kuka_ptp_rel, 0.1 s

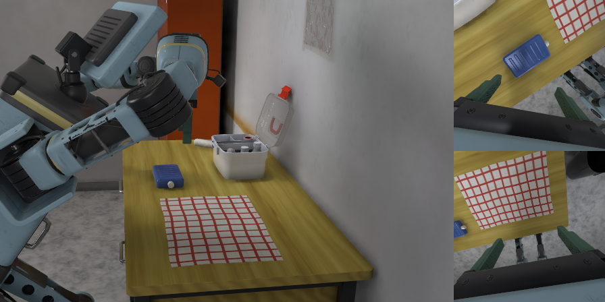R joints 157 28 -85 103 -58 101 -100, 422 -92 301, 0 0 -100, 0 -100 0, 110. L joints 102 95 -47 119 112 -97 -15, 372 435 178, 6 -23 -97, -69 -72 13, 110. Torso joints 283. Base. Camera 286 -1403 653, 18 94 -29, 98 -17 3

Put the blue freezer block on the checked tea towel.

R: PTP_REL {A1 0.07, A2 -0.04, A3 0.03, A4 -0.08, A5 0.05, A6 0.06, A7 0.00}
L: PTP_REL {A1 -0.34, A2 -1.49, A3 -0.05, A4 0.09, A5 -0.86, A6 -0.31, A7 -2.69}
